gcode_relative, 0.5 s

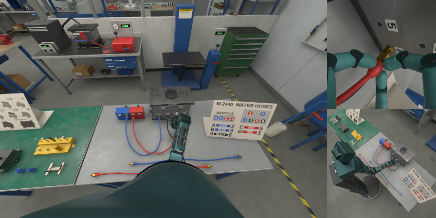R 604 1 99, 74 -10 -66, 46 -64 62, 14, tips 0 -17 137, 10 6 135, -15 9 136. Base. Camera 105 17 819, 61 14 -78, 22 -98 0

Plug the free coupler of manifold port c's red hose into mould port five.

G91 G1 X13.4 Y22.1 Z-39.1 A-1.1 B0.0 C5.6 S0.5
